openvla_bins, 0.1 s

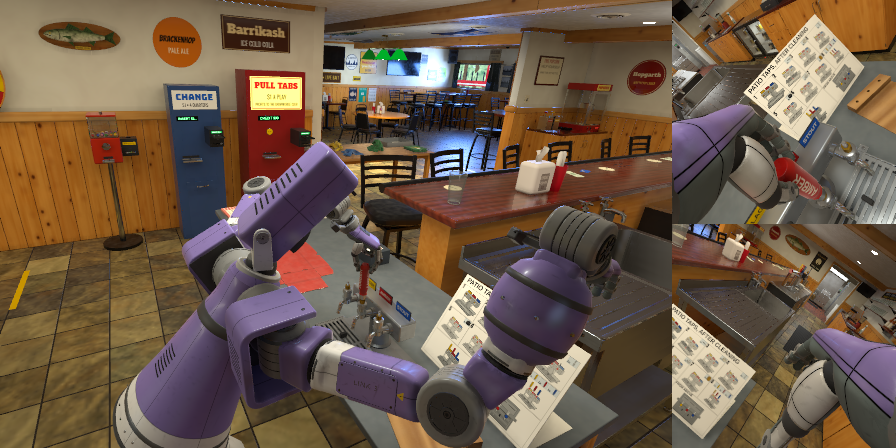R 411 136 667, 11 85 52, 79 -39 47, 96, tips 15 -12 123, 21 106 124, 4 106 125, -12 107 122. L 91 137 1197, -6 93 37, -100 -6 -1, 22, tips 13 -27 124, 24 -64 125, 5 -63 125, -10 -42 56. Base. Camera 881, 4 -93 -38

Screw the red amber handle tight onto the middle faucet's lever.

128 128 128 128 128 128 255 128 128 128 128 128 128 128 128 128 128 128 128 128 128 128 127 163 140 18 128 128 128 128 128 128 128 128 128 128 128 128 128 128 128
